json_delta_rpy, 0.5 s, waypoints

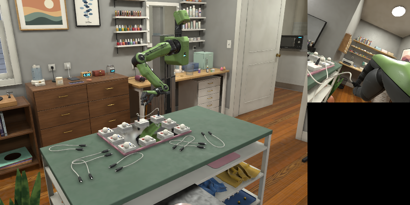R 165 -635 902, -1 -71 -71, -30 -67 67, 0, tips 15 37 124, 16 59 125, 7 45 63, -10 43 56. Base. Camera 1231 -1893 1415, -59 76 -29, 79 61 -2

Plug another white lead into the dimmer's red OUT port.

{"arm": {"position": {"x": 0.0, "y": -0.3, "z": 5.3}, "rotation": {"roll": 0.0, "pitch": 0.0, "yaw": -0.1}, "thumb": {"thumb_x": 1.2, "thumb_y": 12.6, "thumb_z": -4.4}, "index": {"index_x": 1.9, "index_y": -12.0, "index_z": -4.5}, "middle": {"middle_x": 0.0, "middle_y": 0.0, "middle_z": -0.1}, "ring": {"ring_x": 0.0, "ring_y": 0.0, "ring_z": -0.1}}}
